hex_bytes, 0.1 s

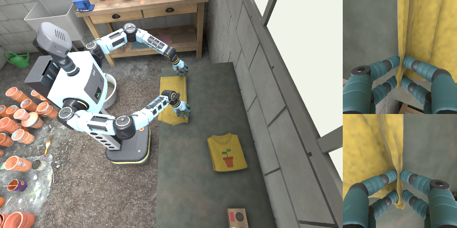R -7 947 549, 40 92 0, 91 -40 -1, 0, tips 19 -10 128, 19 7 128, -19 9 129, -19 -8 129. L -4 946 900, 40 91 -1, -91 40 1, 0, tips 18 11 129, 19 -6 128, -19 -8 129, -19 8 129. Base. Camera 1805, -10 86 50, 99 11 0

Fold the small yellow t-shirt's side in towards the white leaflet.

7FF7FC7FA800800800FFF8008008008008008008008008008008008008018037FA800800800FFF800800800800800800800800800800800800811802800
